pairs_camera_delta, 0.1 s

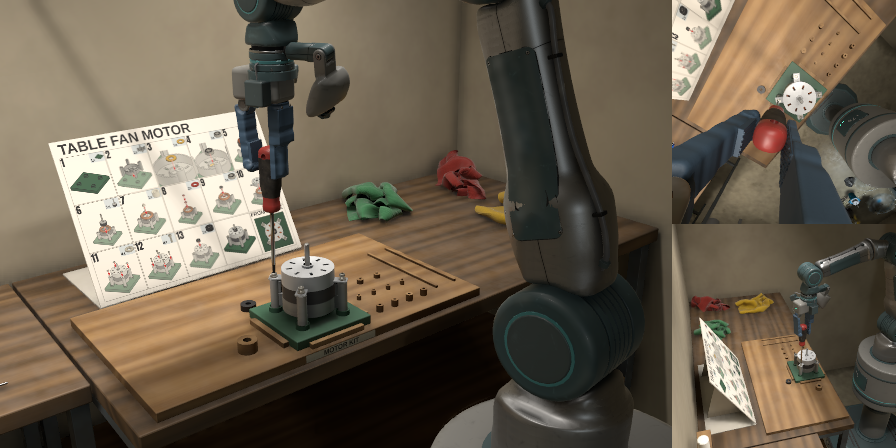R -88 -81 1115, 2 94 34, 83 17 -53, 31. Base. Camera 579, -2 -94 -35

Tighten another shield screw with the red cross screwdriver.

position x=-6 y=+5 z=-5 rotation rx=+0.2 ry=+29.5 rz=+10.9 grip=-9 | base forward=+0 left=+0 turn_left=+0.0
